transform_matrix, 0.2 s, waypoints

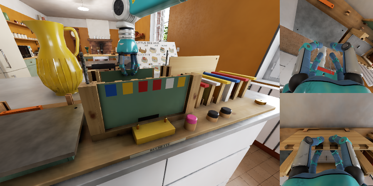R 591 -107 113, 1 0 -100, -69 -73 0, 22, tips 0 -17 123, 18 0 123, 0 18 123, -19 0 123. L 409 168 259, 1 0 -100, 97 -22 1, 30, tips 0 22 123, 22 0 123, 0 -22 123, -22 0 123. Base. Head -17 24. Camera 165 -27 209, 87 -27 -41, -30 -96 0
right matrix: 0.728 -0.686 0.006 0.591 -0.686 -0.728 0.000 -0.107 0.004 -0.004 -1.000 0.113; gripper: 0.022; thumb: 0.000 -0.017 0.123; index: 0.018 0.000 0.123; middle: 0.000 0.018 0.123; ring: -0.019 0.000 0.123
left matrix: 0.223 0.975 0.009 0.409 0.975 -0.223 0.004 0.168 0.006 0.008 -1.000 0.259; gripper: 0.030; thumb: 0.000 0.022 0.123; index: 0.022 0.000 0.123; middle: 0.000 -0.022 0.123; ring: -0.022 0.000 0.123
base: 0.000 0.000 0.000
head: -0.300 0.419

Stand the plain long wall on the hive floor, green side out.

right matrix: 0.728 -0.686 0.006 0.591 -0.686 -0.728 0.000 -0.108 0.004 -0.004 -1.000 0.114; gripper: 0.013; thumb: 0.000 -0.012 0.123; index: 0.012 0.000 0.123; middle: 0.000 0.013 0.123; ring: -0.015 0.000 0.123
head: -0.298 0.419
